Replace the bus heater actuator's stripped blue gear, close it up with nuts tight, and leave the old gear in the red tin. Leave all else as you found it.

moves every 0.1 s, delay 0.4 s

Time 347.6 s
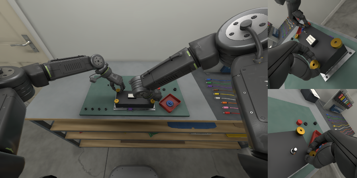C548 R525615334500600501594500535010t515528603i519545603m506556605r492536547l482535543e555521306 L476615352500600501406499535019t513477604i519445605m506445605r491464547l482465543e412554306 E500549

R498499494499502501500t494507498 L500499497
hold
hold
R500499498500500500500t493507497
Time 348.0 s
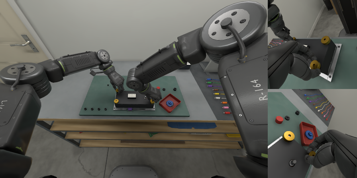C548 R525614334501600501600499502010t516528603i519545603m506556605r492536547l482535543e550521306 L476614352501600500422501563019t513477604i519446605m506446605r491464547l482465543e418553309 E500549

hold
hold
Ri499498499
hold
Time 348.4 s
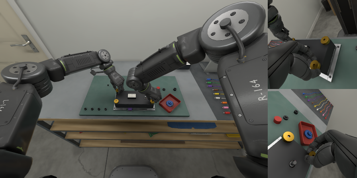C548 R525614334500600501600500500010t515528604i519545603m506556605r492536547l482535543e550521306 L476614352500600500423500564019t513478604i519446605m506446605r491464547l482465543e419553309 E500549

R500499498500500500500
hold
hold
hold
R500499498500500500500
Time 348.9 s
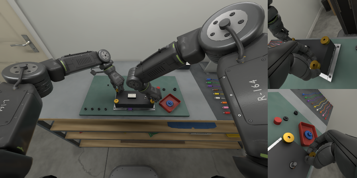C548 R525614334501600501600499500010t514527603i518544603m505554605r492536547l482535543e550521306 L476614352500600500423500564019t513478604i519446605m506446605r491464547l482465543e419553310 E500549

hold
R500499498
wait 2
R498499494498498501500t497505499m500495498 L500499497500499500500t500493499i500502500m500504499
R496500491497493502500t501500500m500501500e497496498 L500499497500495500500t500501500i500501500m500501500
